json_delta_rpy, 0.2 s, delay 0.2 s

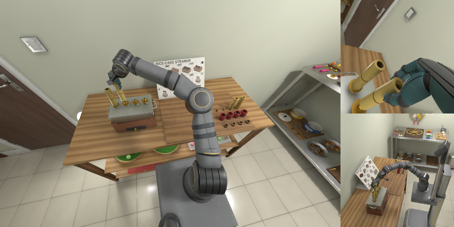R 550 319 329, 11 9 -99, 79 60 15, 23, tips 14 20 105, 20 56 106, 5 56 105. Base. Camera 14 144 710, 61 -13 -79, -20 -98 0

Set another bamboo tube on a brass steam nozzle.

{"arm": {"position": {"x": 0.5, "y": 0.2, "z": -11.1}, "grip": 0.10, "thumb": {"thumb_x": -1.6, "thumb_y": -0.2, "thumb_z": 0.1}}}
